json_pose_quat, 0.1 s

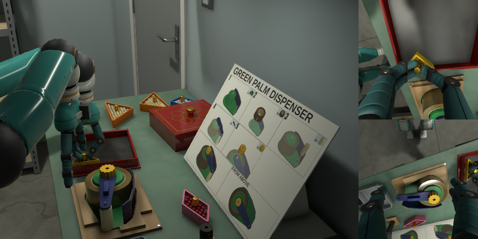R 439 4 139, 0 0 -100, 0 100 0, 126, tips 0 -75 146, 12 74 147, -12 74 147. L 432 191 56, -5 -3 -100, 100 -1 -5, 7, tips 0 14 146, 12 -10 147, -12 -11 147. Base. Camera 609 -800 603, 7 90 -42, 100 -8 -1
{"right": {"position": [0.439, 0.004, 0.139], "rotation": [0.000, 0.000, -1.000, 0.000], "gripper": 0.126, "thumb": [0.000, -0.075, 0.146], "index": [0.012, 0.074, 0.147], "middle": [-0.012, 0.074, 0.147]}, "left": {"position": [0.432, 0.191, 0.056], "rotation": [0.007, -0.710, -0.703, 0.028], "gripper": 0.007, "thumb": [0.000, 0.014, 0.146], "index": [0.012, -0.010, 0.147], "middle": [-0.012, -0.011, 0.147]}, "base": [0.000, 0.000, 0.000]}

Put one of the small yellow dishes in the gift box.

{"right": {"position": [0.439, 0.004, 0.140]}, "left": {"position": [0.432, 0.191, 0.065], "gripper": 0.024, "thumb": [0.000, 0.023, 0.146], "index": [0.012, -0.022, 0.147], "middle": [-0.012, -0.022, 0.147]}}
